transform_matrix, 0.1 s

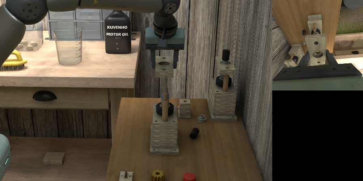R 617 265 272, 0 34 -94, -100 2 0, 54. Camera 578 -954 748, -4 91 -42, 100 4 -1
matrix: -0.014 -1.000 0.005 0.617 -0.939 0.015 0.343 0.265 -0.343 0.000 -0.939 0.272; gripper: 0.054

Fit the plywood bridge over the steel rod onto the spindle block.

matrix: -0.015 -1.000 0.008 0.623 -0.940 0.017 0.342 0.259 -0.342 -0.002 -0.940 0.259; gripper: 0.040
